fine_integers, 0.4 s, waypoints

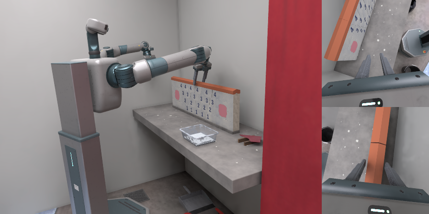R 814 -207 280, 18 36 -92, 91 -42 1, 70. L 776 210 339, -1 -41 -91, -100 1 0, 34. Base. Camera -785 -1245 592, 72 65 -25, 66 -75 -6
81368,-20675,27994,-24259,-15570,-5145,6978,77599,20993,33948,19796,-19937,4219,3378,0,0,0

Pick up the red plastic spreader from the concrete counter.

81350,-20739,29521,-24176,-15490,-5150,6978,77621,20978,33950,19746,-20047,4144,3315,-3,-6,1
